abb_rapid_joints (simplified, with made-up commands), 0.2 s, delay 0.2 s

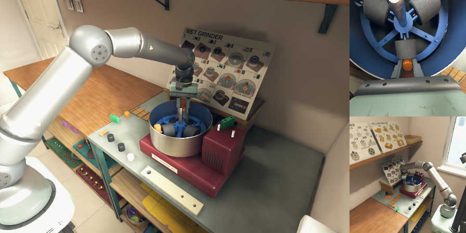R joints 14 46 7 70 -10 70 -35, 644 -129 984, -11 -7 -99, -50 86 -1, 26. Torso joints 538. Base. Camera 64 -556 1494, 62 50 -60, 63 -78 0
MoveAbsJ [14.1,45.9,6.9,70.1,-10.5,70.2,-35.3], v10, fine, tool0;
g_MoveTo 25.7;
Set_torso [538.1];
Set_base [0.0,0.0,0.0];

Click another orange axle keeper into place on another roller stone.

MoveAbsJ [13.6,47.5,6.4,69.8,-11.0,69.6,-34.8], v40, fine, tool0;
g_MoveTo 0.4;
Set_torso [536.9];
Set_base [0.0,-0.2,0.0];
